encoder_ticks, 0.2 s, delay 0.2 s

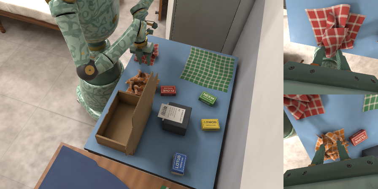R joints 35 34 -58 121 81 -126 20, 366 -146 119, 17 -1 -99, 99 -1 17, 35. L joints 47 19 -87 113 82 -116 128, 272 29 67, -1 0 -100, -1 -100 0, 35. Torso joints 398. Base. Camera 638 -946 1063, -19 53 -83, 94 34 0
2448,2436,1390,3426,2967,610,2274,35,2578,2270,1061,3331,2986,729,3504,35,398,0,0,2048

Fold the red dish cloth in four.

2449,2434,1389,3425,2967,609,2275,35,2622,2278,1070,3387,3069,672,3525,35,398,0,0,2048
